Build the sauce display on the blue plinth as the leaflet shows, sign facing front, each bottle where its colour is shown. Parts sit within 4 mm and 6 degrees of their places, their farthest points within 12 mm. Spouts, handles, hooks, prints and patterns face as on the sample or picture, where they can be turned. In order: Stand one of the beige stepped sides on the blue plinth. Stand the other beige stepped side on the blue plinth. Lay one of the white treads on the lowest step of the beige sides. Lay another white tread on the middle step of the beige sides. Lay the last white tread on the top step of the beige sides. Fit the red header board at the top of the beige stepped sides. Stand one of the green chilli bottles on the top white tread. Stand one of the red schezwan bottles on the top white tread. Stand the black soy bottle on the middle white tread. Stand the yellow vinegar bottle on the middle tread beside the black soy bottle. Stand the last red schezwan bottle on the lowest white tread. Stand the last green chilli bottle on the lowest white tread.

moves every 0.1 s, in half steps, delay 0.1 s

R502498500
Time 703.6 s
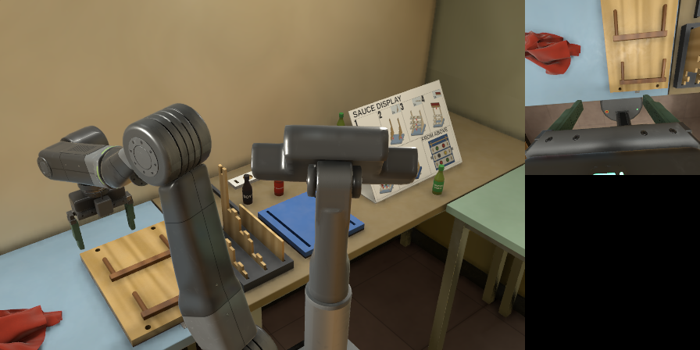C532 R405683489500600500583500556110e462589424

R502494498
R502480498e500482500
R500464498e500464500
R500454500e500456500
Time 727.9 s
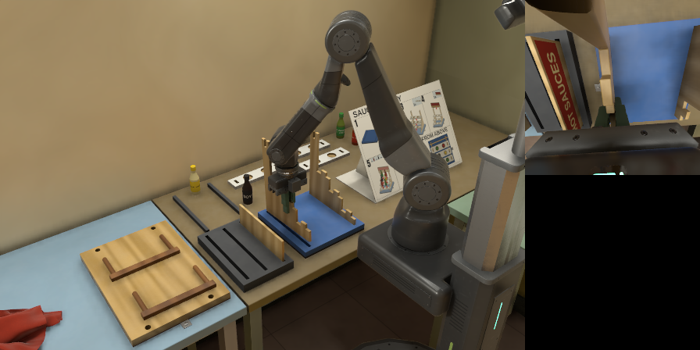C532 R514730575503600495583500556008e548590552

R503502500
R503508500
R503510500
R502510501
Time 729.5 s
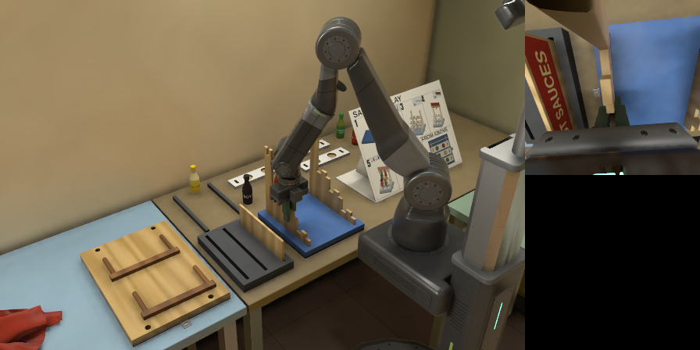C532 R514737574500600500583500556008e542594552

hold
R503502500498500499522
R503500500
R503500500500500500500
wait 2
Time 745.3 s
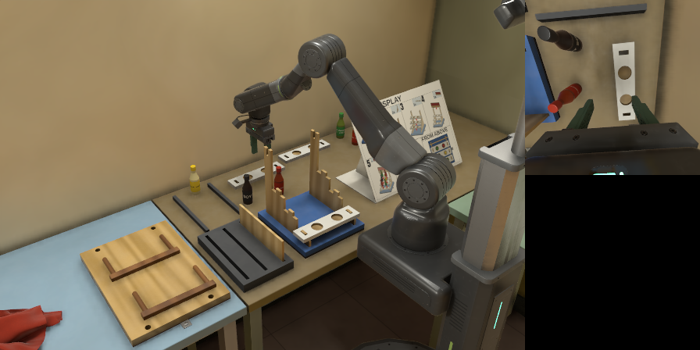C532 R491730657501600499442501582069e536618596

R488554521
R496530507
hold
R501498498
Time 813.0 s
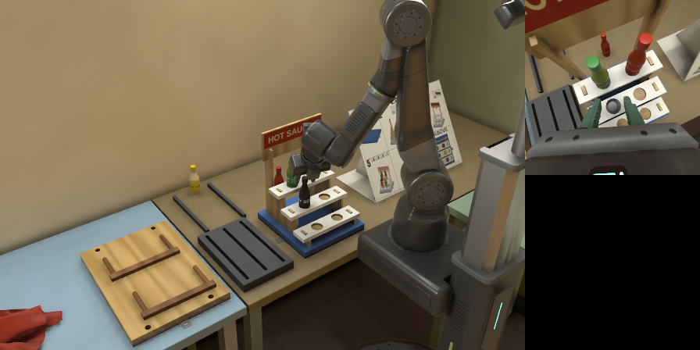C532 R525705580488586549597499525040e576578540

R485452474
R460466485
R439478496
R417492506
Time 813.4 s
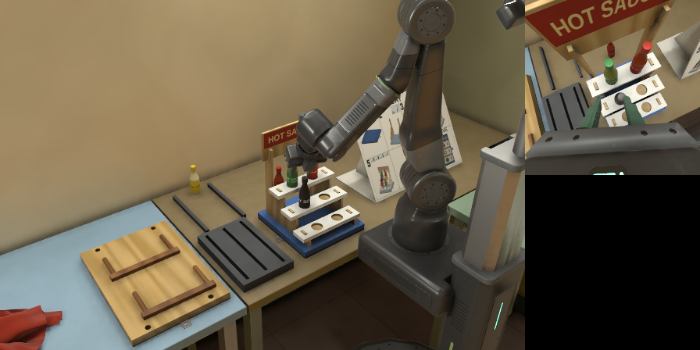C532 R518696575488586549597499525040e584576538

R402502515
R396510522
R396514525500500500503
R400518529500498500500
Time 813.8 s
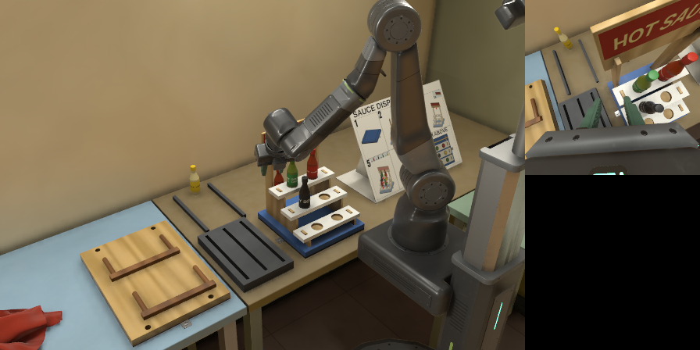C532 R496697579489587549597499524040e565581539

R402520536499492502500
R406520544497480500500
R413520555496470499500
R422522568495464496500
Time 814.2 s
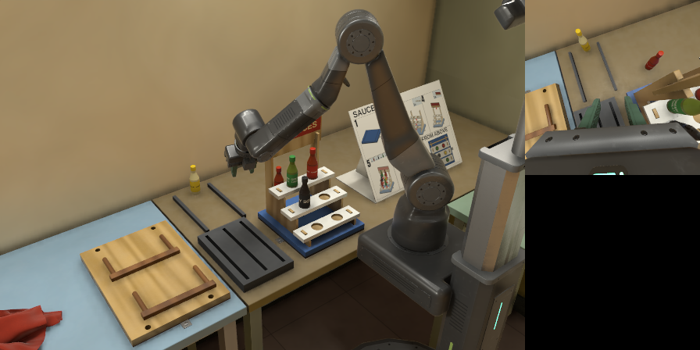C532 R475702588484588545593498537043e549589543

R432522579495464496503
R438522584494464498500
R441524583494462498500
R441526583495462496500
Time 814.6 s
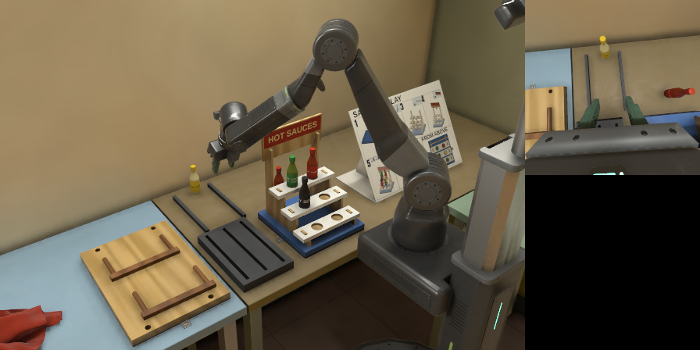C532 R462707603476590537582498558046e541594551

R442526582495464496500
R443526580495464496500
R443528580495464496500
R445530579495464496500
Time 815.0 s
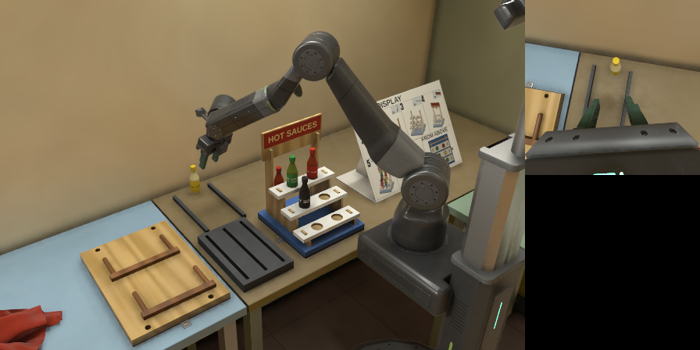C532 R447714624471593524561498580046e528609567

R448530571495466496500
R458530556497472497500
R470526540498478499500
R486514520498488499500
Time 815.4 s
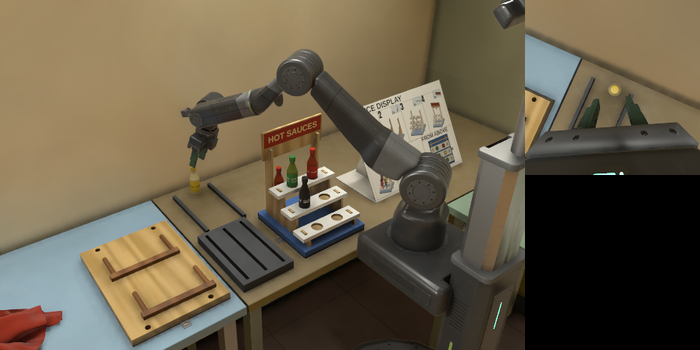C532 R437721636469594515542499591046e521623578

R498502506499496502500
R503496500
hold
hold
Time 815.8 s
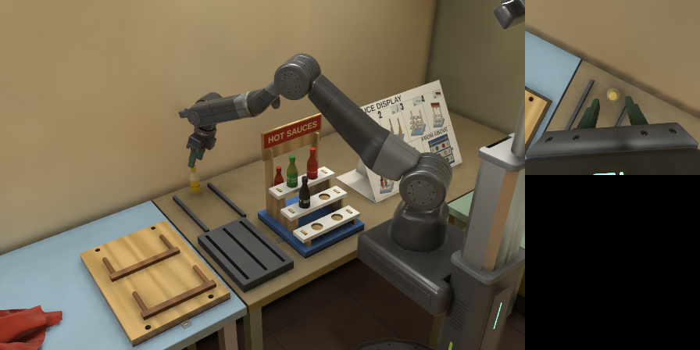C532 R436722637468594514541500591046e520624579

hold
hold
R504496498
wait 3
R493522505
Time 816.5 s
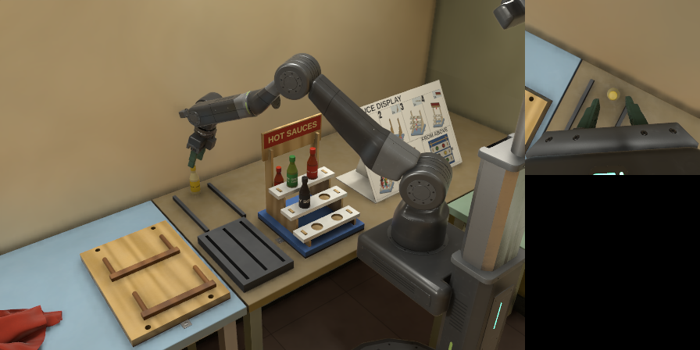C532 R436722637468594514541500591046e521624579

R484546510500500500484
R484550510
R486536507
R495518503
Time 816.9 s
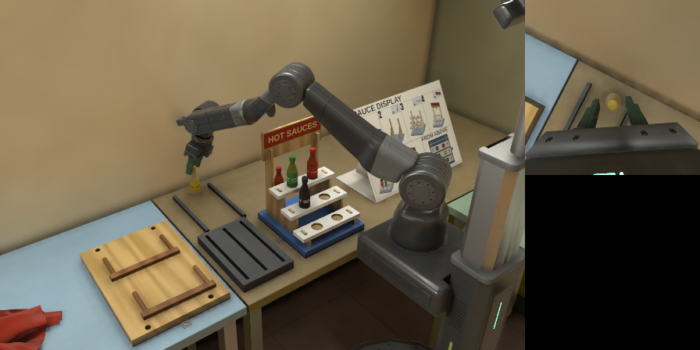C532 R433731639469594514541500591045e516632581

hold
hold
R504496498500500500470
hold
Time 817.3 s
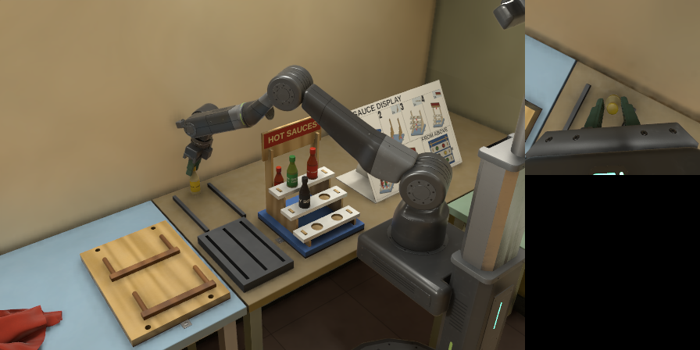C532 R432732639469594514541500591021e516633581

R503498500
hold
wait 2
R504466495
R509434486
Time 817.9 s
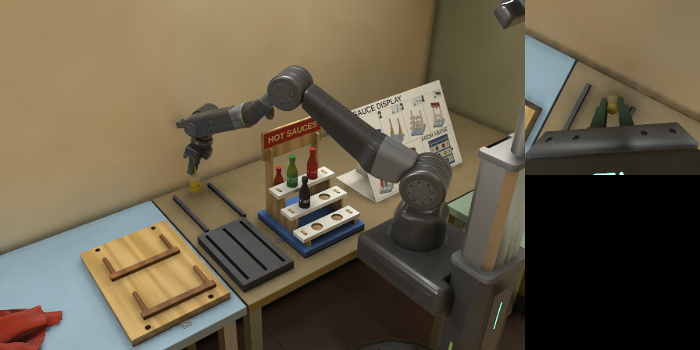C532 R433732639469594514541500591017e516633581

R519410471
R529406459
R536408447
R542416436
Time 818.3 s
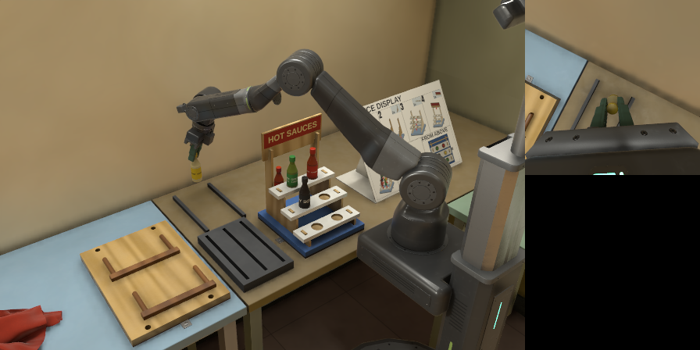C532 R437713632468594514541500591017e522620576

R546424432
R550428430
R553432430
R557434428
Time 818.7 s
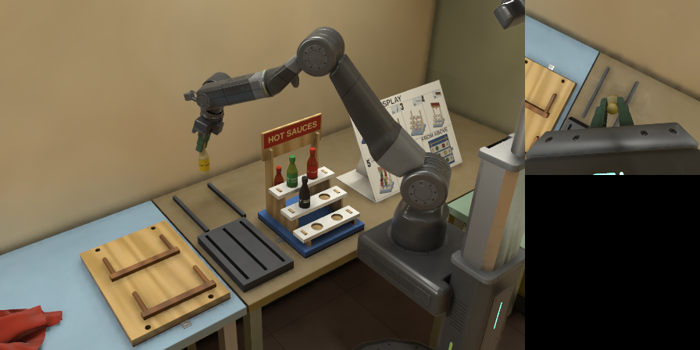C532 R447697618468594514541500591017e534603566

R560436428
R562438429
R565442432
R569444433500502500500
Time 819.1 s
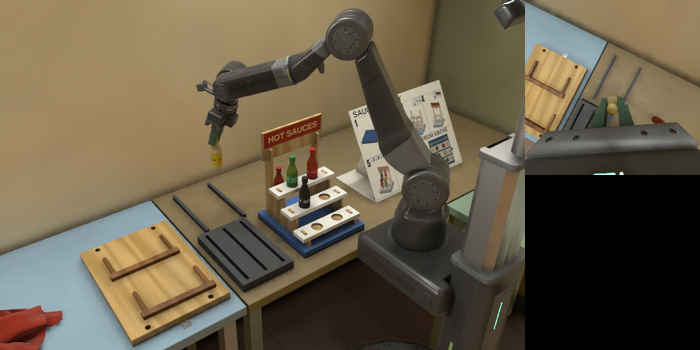C532 R459684602468594514541500591017e549590555

R574444436500512500500
R580446442498522499500
R588452448498526499500
R594456456500526500500
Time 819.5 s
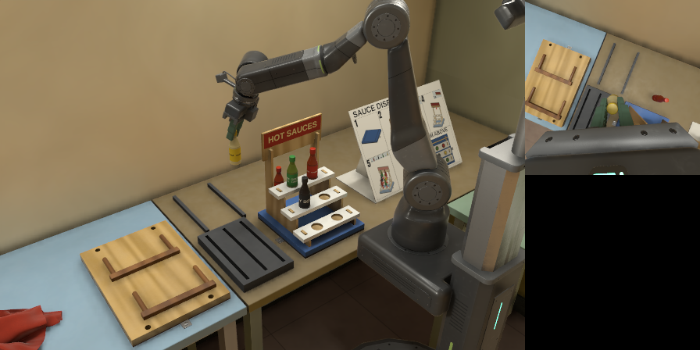C532 R478671587471594518553500585017e573579545

R600462464500526500500
R605470471498526499500
R608484480498526499500
R611496486501528498500
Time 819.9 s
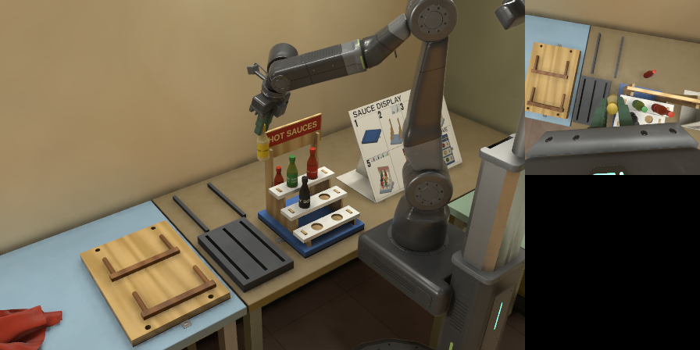C532 R497665581474594523566500575017e590575541

R611510491501528498500
R609520494498526499500
R605532499498520499500
R601544501500514500500
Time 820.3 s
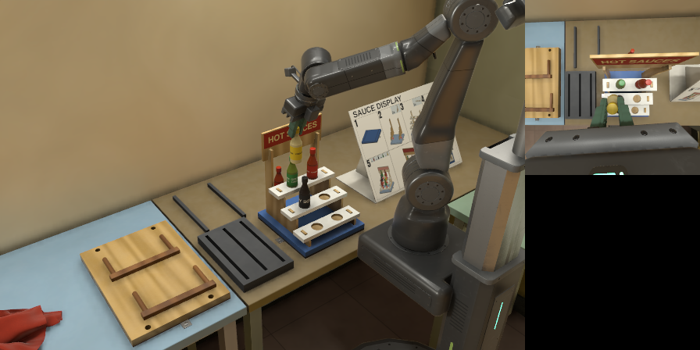C532 R521668579479594527580500561017e610575538

R591558506500508500500
R581570513
R559584523
R541592532
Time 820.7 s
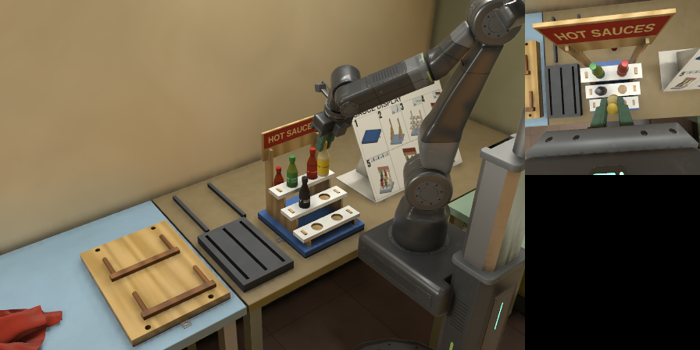C532 R541684582480594528582501557017e620576535

R518590538
R499582538
R490562534
R489542522
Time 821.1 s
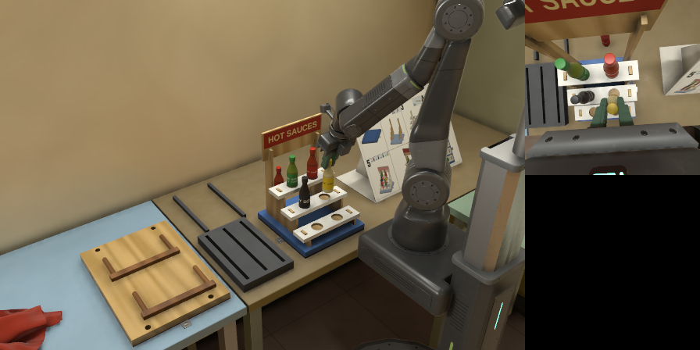C532 R543701589481594528582500557017e604575538

R493520512
R497506503
hold
hold
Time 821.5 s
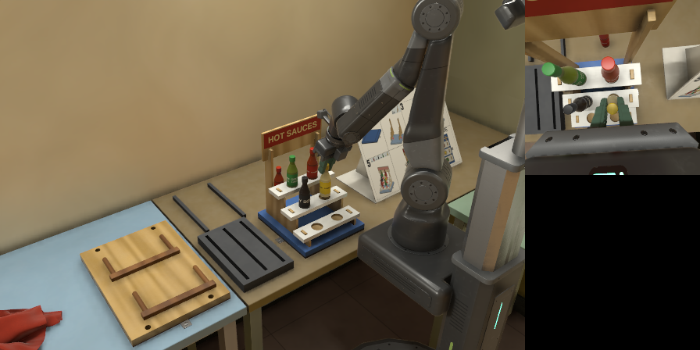C532 R541705591481594528582500557017e594575542

hold
hold
R499500502
hold
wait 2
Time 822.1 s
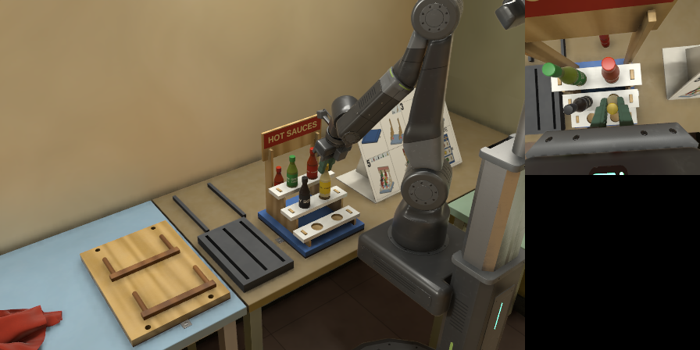C532 R541705591481594528582500557017e594575542

R499502502
R499506502500496500500
R499510502500494500500
R502510501
R502508501
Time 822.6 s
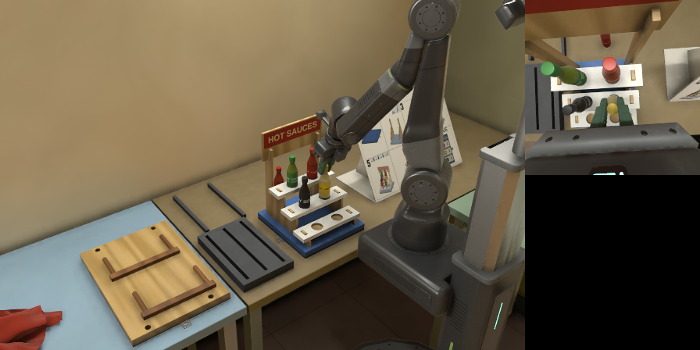C532 R541706592480594528581500559017e591575543

R500508500
R500510500
R500510500
R500508500
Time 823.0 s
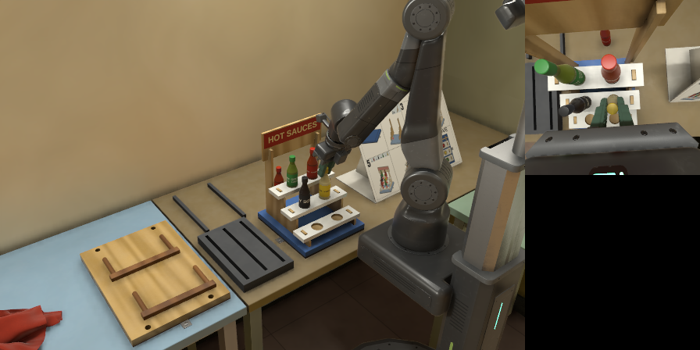C532 R541709592480594528581500559017e588576545

hold
hold
R500502500500500500523
R500500500
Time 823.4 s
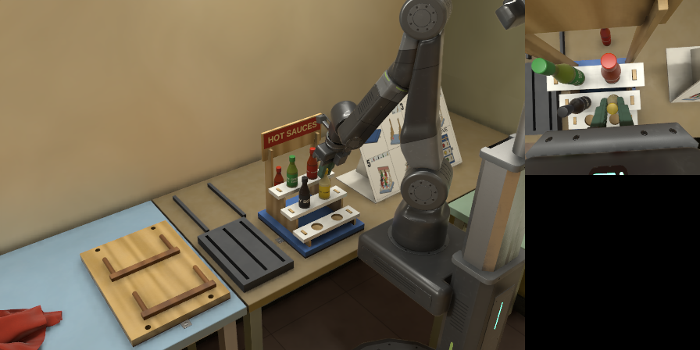C532 R541709592480594528581500559017e588576545

hold
hold
hold
hold
